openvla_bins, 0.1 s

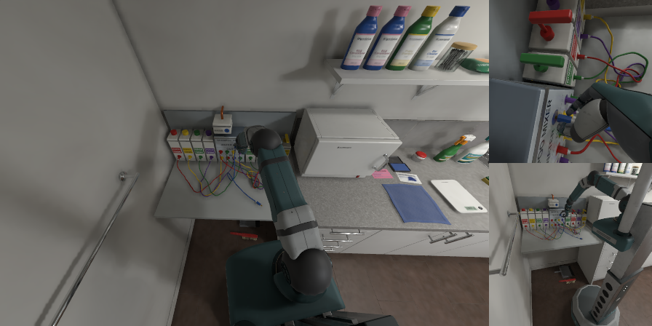R -57 -105 1088, -59 -19 78, 57 59 58, 10, tips 19 31 123, 16 66 125, 7 44 65. Base. Head -10 49. Camera 1790, 0 -65 -76

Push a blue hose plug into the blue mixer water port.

128 131 126 130 127 127 31 128 128 128 128 125 128 127 128 130 128 128 128 128 128
